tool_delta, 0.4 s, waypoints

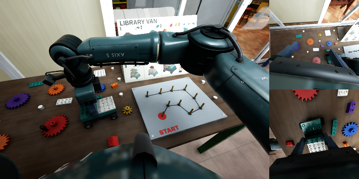R -152 328 238, 0 100 0, -36 0 93, 63. L -380 58 283, 3 83 56, 100 1 -6, 110. Base. Head 4 46. Camera 399, 0 72 70, 100 0 0

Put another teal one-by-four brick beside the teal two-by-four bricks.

R500500511500500500489 B500500500 E499500
